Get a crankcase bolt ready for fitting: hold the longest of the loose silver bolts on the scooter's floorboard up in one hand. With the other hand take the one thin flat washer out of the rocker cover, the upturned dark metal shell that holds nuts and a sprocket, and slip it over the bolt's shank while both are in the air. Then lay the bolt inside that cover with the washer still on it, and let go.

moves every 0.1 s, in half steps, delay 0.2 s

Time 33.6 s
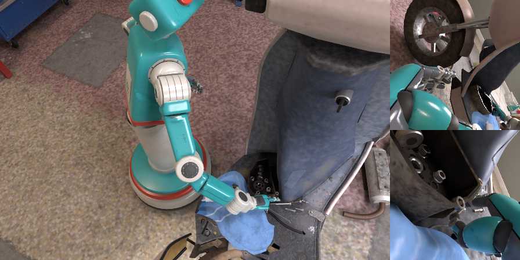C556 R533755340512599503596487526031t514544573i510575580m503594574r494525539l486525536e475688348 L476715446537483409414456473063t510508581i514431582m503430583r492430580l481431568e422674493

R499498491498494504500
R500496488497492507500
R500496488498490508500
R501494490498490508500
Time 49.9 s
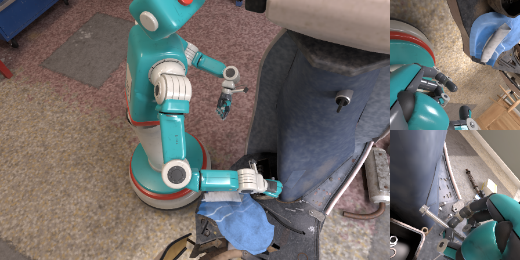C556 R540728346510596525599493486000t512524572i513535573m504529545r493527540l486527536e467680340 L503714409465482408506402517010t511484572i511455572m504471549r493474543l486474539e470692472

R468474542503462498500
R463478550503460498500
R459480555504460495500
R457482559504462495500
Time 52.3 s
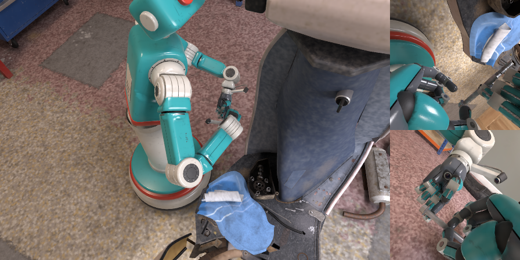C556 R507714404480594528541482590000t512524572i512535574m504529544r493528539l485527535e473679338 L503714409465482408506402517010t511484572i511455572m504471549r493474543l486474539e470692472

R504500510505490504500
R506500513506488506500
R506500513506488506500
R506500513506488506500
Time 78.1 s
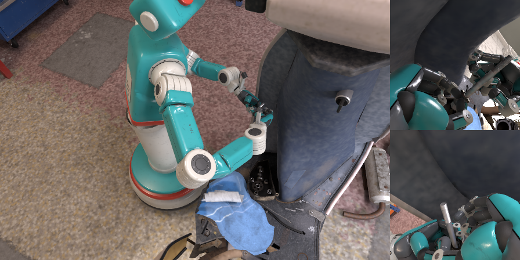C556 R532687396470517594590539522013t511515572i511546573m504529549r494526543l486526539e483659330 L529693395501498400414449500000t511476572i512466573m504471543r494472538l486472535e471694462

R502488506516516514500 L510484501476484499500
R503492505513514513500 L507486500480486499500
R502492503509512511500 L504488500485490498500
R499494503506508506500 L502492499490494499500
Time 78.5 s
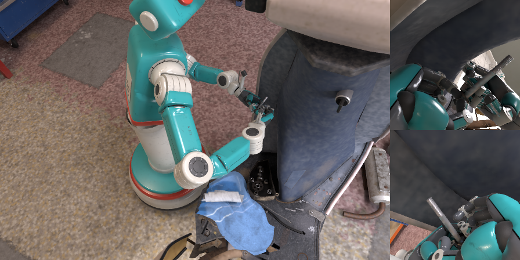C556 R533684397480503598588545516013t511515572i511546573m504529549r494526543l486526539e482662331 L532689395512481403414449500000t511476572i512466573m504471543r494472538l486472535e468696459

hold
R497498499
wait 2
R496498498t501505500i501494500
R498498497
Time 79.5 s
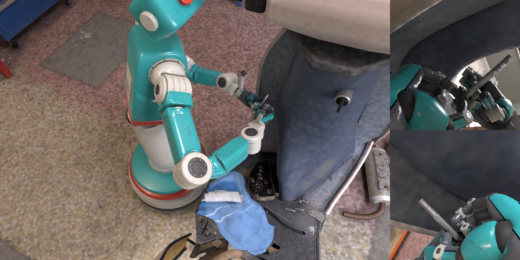C556 R534684397484499599587548514005t511520572i512541573m504529549r494526543l486526539e481662331 L532688395515475404414449499000t511476572i512466573m504471543r494472538l486472535e467697457

Rt500503500i500496499
Rt500504500i500497499
Rt500504499i500499499
Rt500501499i500498498
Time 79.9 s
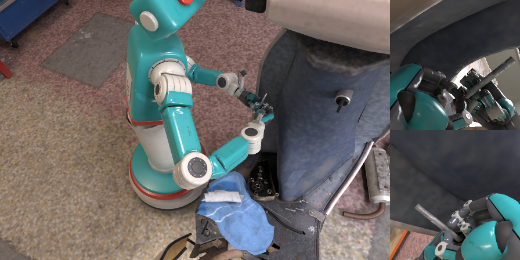C556 R534684397484499599587548514000t512522572i513534574m504529549r494526543l486526539e481662331 L532688395515475404414449499000t511477572i512466573m504471543r494472538l486472535e467697457

Rt500504497i501494496m500500499r500500499l500500499
Ri501493496m500500498r500500498l500500498
hold
Rt500505497m500500498r500500498l500500498
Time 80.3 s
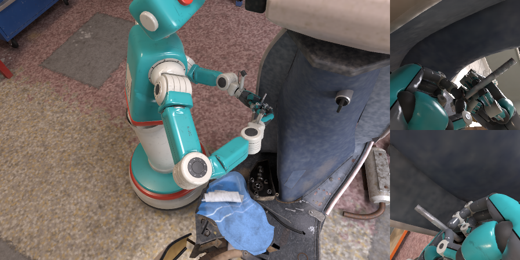C556 R534684397484499599587548514000t511523572i512534573m505529548r494526543l486526539e481662331 L532688395515475404414449499000t510477572i512466573m504471543r494472538l486472535e467697457

Rt501506498m500500498r500500498
Rt501505498i499497498m500500498l500500498
Rr500500499
Rt501502499i499500499m499500500l501500500
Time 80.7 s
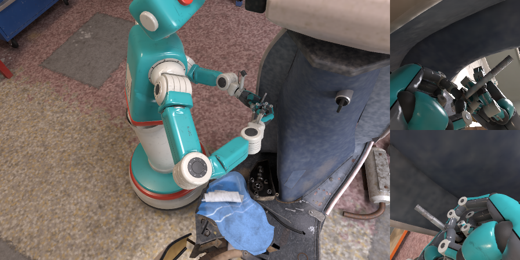C556 R534684397484499599587548514000t511525571i515530572m505529546r494526540l486526537e481662331 L532688395515475404414449499000t510477571i512466573m504471543r494472538l486472535e467697457

Rt501497500i499506500m500500503r500500501l500500502
Rt500494501i498512501m500500504r500501503
Rt500494501
Rm500500502l500500501
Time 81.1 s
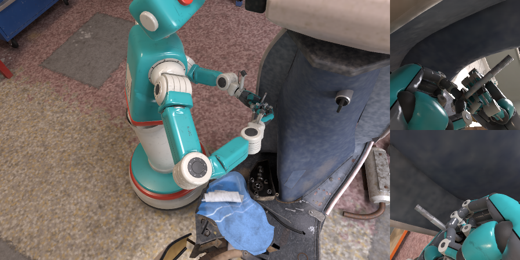C556 R534684397484499599587548514000t511525571i513533572m504529546r494526540l486526536e481662331 L532688395515475404414449499000t510477571i512466573m504471543r494472538l486472535e467697457

Rr500500501l500500501
Rr500499501l500500502
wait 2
Lt502494498
hold
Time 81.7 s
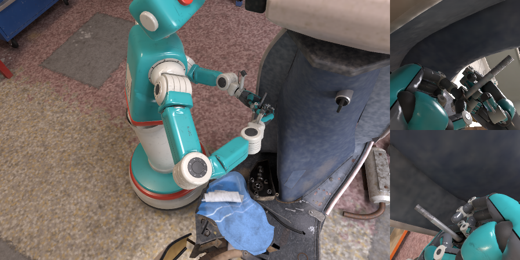C556 R534684397484499599587548514008t511518572i512543573m504529549r494526543l486526539e481662331 L532688395515475404414449499000t510477571i512466573m504471543r494472538l486472535e467697457

hold
hold
hold
R495498503
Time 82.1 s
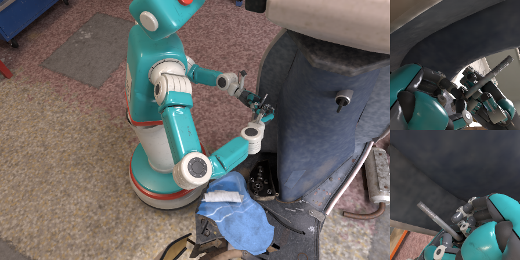C556 R534684397484499599587548514008t511519572i512543573m504529549r494526543l486526540e481662331 L532688395515475404414449499000t511476572i512466573m504471543r494472538l486472535e467697457

R496498505
R496498505
hold
hold
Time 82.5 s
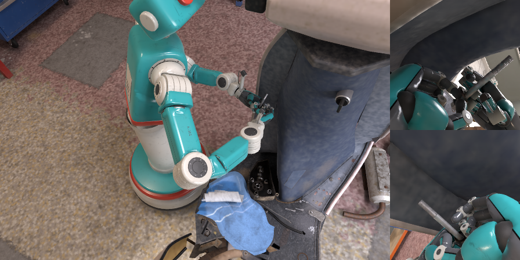C556 R534684398484499599586548514008t511519572i512543573m504529549r494526543l486526540e481662331 L532688395515475404414449499000t511476572i512466573m504471543r494472538l486472535e467697457

hold
Rt500505500i500495500
hold
Ri500495500
Rt500502500i500495500
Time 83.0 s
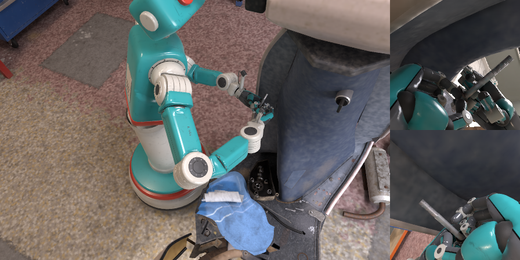C556 R534684398484499599587548514004t511521572i512541573m504529549r494526543l486526540e481662331 L532688395515475404414449499000t511476572i512466573m504471543r494472538l486472535e467697457

Rt500502500i500495500
Rt500503500i501495499
Rt501500499i501498498
R497498499t501504497i501495496m500500498r500500499l500500498
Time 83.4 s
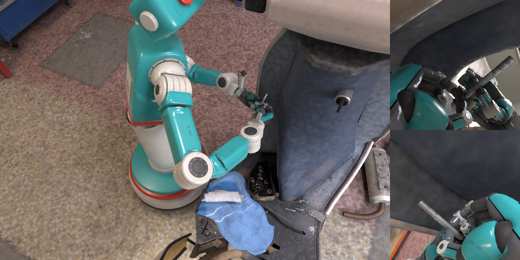C556 R534684398484499599587548514000t511524572i512536574m504529549r494526543l486526540e481662331 L532688395515475404414449499000t511476572i512466573m504471543r494472538l486472535e467697457

Rr500500498
Rt501505498i501495498m500500498l501500498
Rm500500498r500500498l501500498
Rm500500498
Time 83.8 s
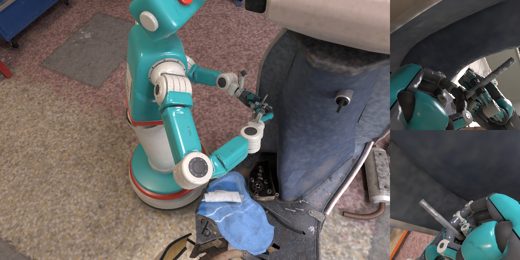C556 R534684398484499599587548514000t511524571i512535572m504529547r494526542l486526538e481662331 L532688395515475404414449499000t511476572i512466573m504471543r494472538l486472535e467697457

Rm500500498r500500498l500500498
hold
Ri500495497m500500498
hold
hold
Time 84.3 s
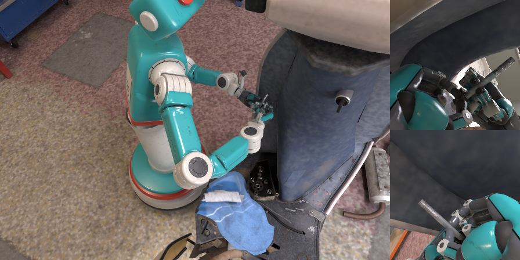C556 R534684398484499599587548514000t512524572i513535573m504529545r494526539l486526535e481662331 L532688395515475404414449499000t511476572i512466573m504471543r494472538l486472535e467697457

hold
R496496498
R498496497
hold
hold
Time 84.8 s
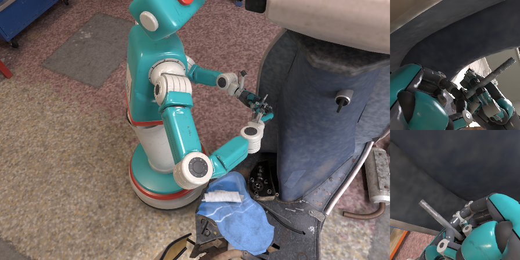C556 R534684398484499599587548514000t512524572i512535573m504529543r494526539l486526535e481662331 L532688395515475404414449499000t511476572i512466573m504471543r494472538l486472535e467697457

R496498498
hold
R497498499
hold
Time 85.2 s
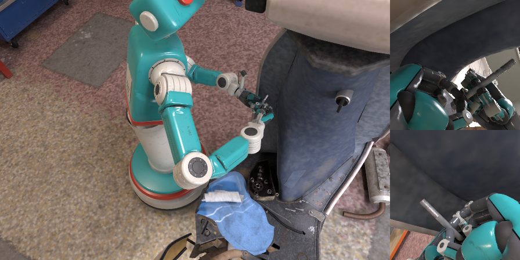C556 R534684397484499599587548514000t512524572i512535573m504529543r494526539l486526535e481662331 L532688395515475404414449499000t511476572i512466573m504471543r494472538l486472535e467697457

hold
hold
Lt502496498i501504498
Lt500499499i500501499
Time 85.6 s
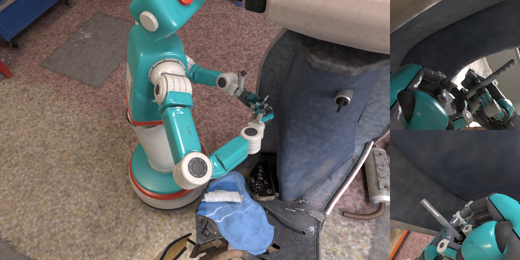C556 R534684397484499599587548514000t512524572i512535573m504529543r494526539l486526535e481662331 L532688395515475404414449499000t511476572i512466573m504471543r494472538l486472535e467697457

Lt500501500i500499500
Lt500503500i500497500
Lt500505500i499495500
Lt499508500i498488500m500501503r500500502l500500501
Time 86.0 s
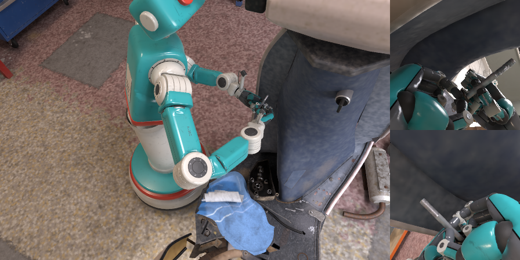C556 R534684397484499599587548514000t512524572i512535573m504529543r494526539l486526535e481662331 L532688395515475404414449499000t511477572i512466573m504470543r494472538l486472535e467697457

Lt500505500m500501504l500501503
Li499494500m500500505
Lr500500501
Lr500500501l500500501
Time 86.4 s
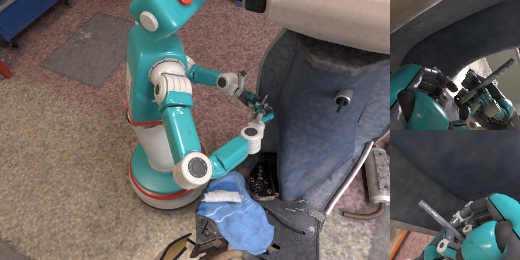C556 R534684397484499599587548514000t512524572i512535573m504529543r494526539l486526535e481662331 L532688395515475404414449499011t511484572i511454573m504472546r494472540l486473537e467697457

Lm500500501r500500501l500500501
Lr500500501
Lr500500501
Lr500500501
Lr500501502l501501501
L498498504
R497498495 L496500512
R500498488 L494502520
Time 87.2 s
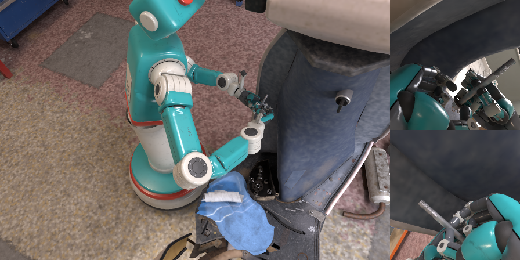C556 R534684397484499599587548514000t512524572i512535573m504529543r494526539l486526535e481662331 L532688395515475404414449499012t511484572i511454573m504471549r494473543l486474539e467697457

R500498481 L485506529
R500496478 L476510532
R499498477 L466512532e475502539
R499498477 L462512526e473500536
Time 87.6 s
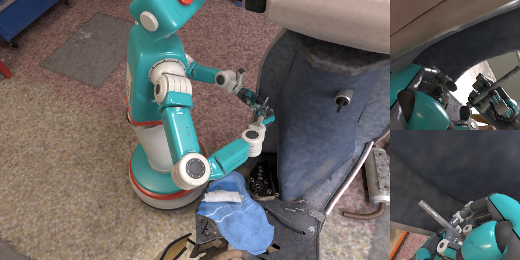C556 R534684394484499599587548514000t512524572i512535573m504529543r494526539l486526535e480663331 L530689400515475404414449499012t511484572i511454573m504471549r494474543l486474539e465697460

R499502479495496496500 L461510525
R497506481487492491500 L461510525
R497512476480488484500 L463510524
R497516469477486479500 L466508522
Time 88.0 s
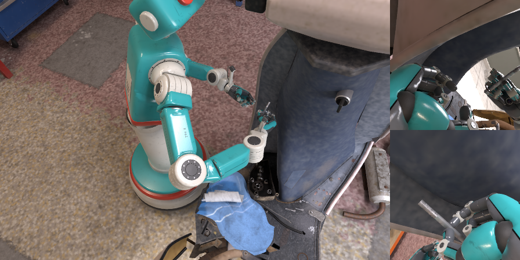C556 R535684390482502598587547515000t512524572i512535573m504529543r494526539l486526535e478663330 L523692405516475404414449499012t511484572i511454573m504471549r494474543l486474539e459697468

R497516466474484478500 L475506516
R497516469474484478500 L480504510
R497518469474484478500
R496518467474484478500 L495500503
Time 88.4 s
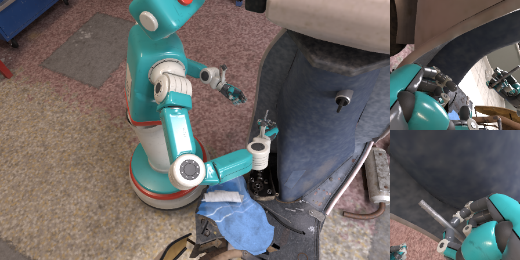C556 R534688383474522594591537517000t512524572i512535573m504529543r494526539l486526535e477663330 L517694409516475404414449499012t511484572i511454573m504471549r494474543l486474539e453696473

R496516467473484477500
R495516470473484477500
R495520470474484478500
R495522470474484478500
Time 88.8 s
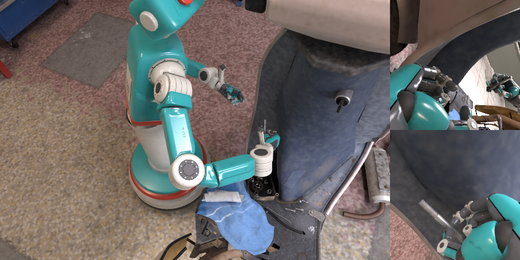C556 R534693376469543585594525522000t512524572i512535573m504529543r494526539l486526535e477663330 L516694410515475404414449499012t511484572i511454573m504471549r494474543l486474539e452696474

R496522472474484478500
R496526474473484479500
R497530476473484479500
R497534476474482478500
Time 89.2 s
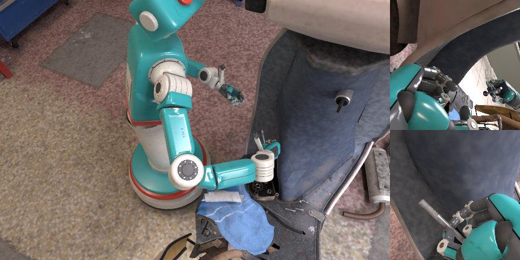C556 R534699369468563571594515529000t512524572i512535573m504529543r494526539l486526535e477663330 L516694410515475404414449499012t511484572i511454573m504471549r494474543l486474539e452696474

R498538478473482477500
R498542482473484477500
R498544482474484478500
R498544482474484478500
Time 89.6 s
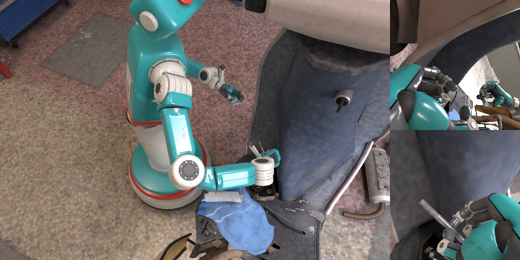C556 R534707364472580553592507539000t512524572i512535573m504529543r494526539l486526535e477664330 L516694410515475404414449499012t511484572i511454573m504471549r494474543l486474539e452696474

R498546482474484478500e505508504
R496546483474484478500
R496548483473484477500
R498548482473484477500
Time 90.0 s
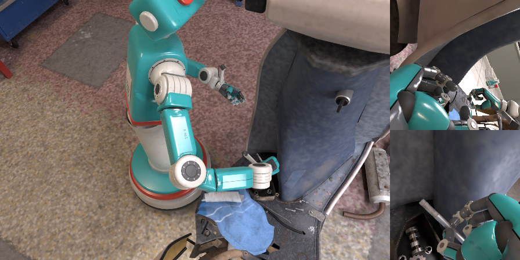C556 R534718360480592534587501549000t512524572i512535573m504529543r494526539l486526535e477666331 L516694410515475404414449499012t511484572i511454573m504471549r494474543l486474539e452696474

R498554482474484478500
R498558482475484480500
R499562484479488482500
R501562487484492486500
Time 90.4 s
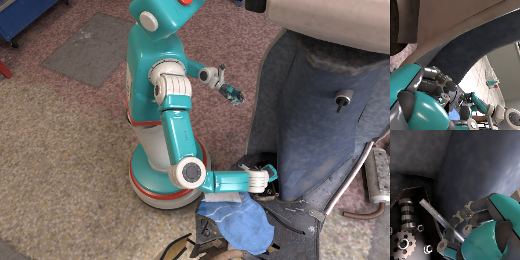C556 R534730355493599514581497559000t512524572i512535573m504529543r494526539l486526535e477671333 L516694410515475404414449499012t511484572i511454573m504471549r494474543l486474539e452696474

R500552493490494492500
R500536496495496496500t499504499m500500499r499501499l500501500
R499518498
R500504500
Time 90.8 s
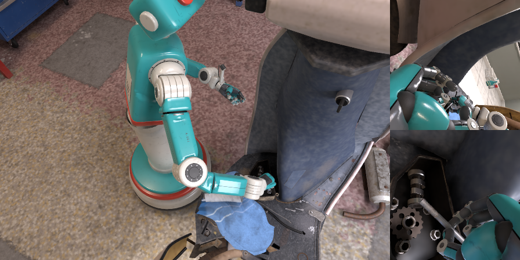C556 R535742352501600504577497564000t512524572i512535573m504529543r494526539l486526535e477679339 L516694410515475404414449499012t511484572i511454573m504471549r494474543l486474539e452696474

hold
Rt502505498i501495497r500501499l500501499
hold
hold
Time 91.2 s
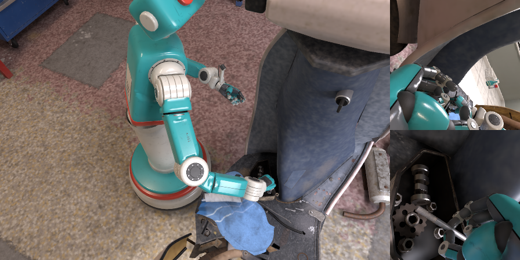C556 R535744352501600504576497565000t510524572i512534573m504529542r493527538l486527535e478681341 L516694410515475404414449499012t511484572i511454573m504471549r494474543l486474539e452696474

hold
R500498500
hold
hold
